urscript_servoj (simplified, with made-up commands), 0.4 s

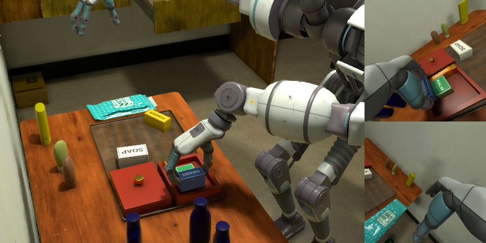R joints 35 87 25 112 83 -79 22, 631 -543 292, 0 0 -100, 100 0 0, 119, tips 21 -14 152, 30 130 154, 6 130 155. L joints 132 49 -101 121 57 -64 65, 715 91 94, -1 0 -100, -96 28 1, 67, tips 21 -15 153, 29 -102 155, 5 -103 154. Torso joints 287. Base. Camera 1374 920 972, -50 -66 -56, -80 61 0
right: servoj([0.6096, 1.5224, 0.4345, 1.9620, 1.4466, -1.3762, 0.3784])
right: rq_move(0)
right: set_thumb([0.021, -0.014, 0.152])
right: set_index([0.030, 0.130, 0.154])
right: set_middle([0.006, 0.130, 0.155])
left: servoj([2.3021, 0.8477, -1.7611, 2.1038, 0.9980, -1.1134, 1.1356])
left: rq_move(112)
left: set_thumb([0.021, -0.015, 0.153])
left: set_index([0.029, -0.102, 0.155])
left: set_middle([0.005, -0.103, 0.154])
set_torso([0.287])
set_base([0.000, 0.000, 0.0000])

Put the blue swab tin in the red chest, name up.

left: servoj([2.2799, 0.8424, -1.7646, 2.1011, 0.9706, -1.1077, 1.1470])
left: rq_move(144)
left: set_thumb([0.022, -0.038, 0.151])
left: set_index([0.029, -0.086, 0.153])
left: set_middle([0.006, -0.094, 0.153])
set_base([0.000, 0.000, -0.0002])
